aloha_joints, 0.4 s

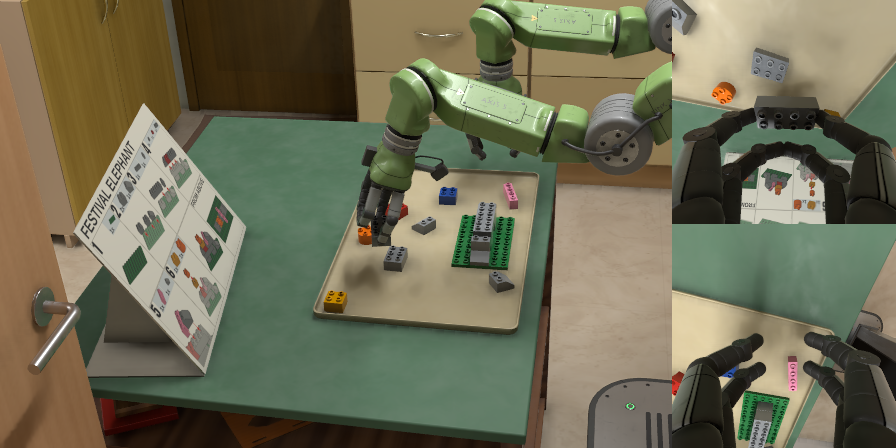R joints -6 -31 70 59 138 121 -51, 433 -158 839, -1 0 -100, -96 -27 1, 43, tips 18 -29 147, 18 30 147, -18 30 147, -18 -30 146. L joints -5 4 30 72 27 -104 -39, 606 176 865, 34 8 -94, -23 97 -1, 57, tips 18 38 146, 18 -34 146, -18 -5 138, -18 5 138. Torso joints 752. Base. Camera 264 1584 1762, 23 -82 -53, -97 -23 -7
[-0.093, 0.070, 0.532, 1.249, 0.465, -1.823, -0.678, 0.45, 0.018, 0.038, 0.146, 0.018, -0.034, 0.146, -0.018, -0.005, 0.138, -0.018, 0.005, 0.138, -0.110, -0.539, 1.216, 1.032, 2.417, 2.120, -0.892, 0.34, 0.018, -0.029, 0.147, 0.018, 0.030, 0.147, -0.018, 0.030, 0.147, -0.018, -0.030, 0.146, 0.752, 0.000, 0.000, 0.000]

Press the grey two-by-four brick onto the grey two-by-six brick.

[-0.244, -0.301, 0.655, 1.558, 0.520, -1.926, -0.642, 0.33, 0.019, 0.018, 0.142, 0.018, -0.005, 0.138, -0.018, -0.007, 0.140, -0.018, 0.007, 0.140, -0.110, -0.535, 1.214, 1.029, 2.417, 2.119, -0.891, 0.34, 0.018, -0.029, 0.147, 0.018, 0.030, 0.146, -0.018, 0.030, 0.146, -0.018, -0.029, 0.146, 0.752, 0.000, 0.000, 0.000]
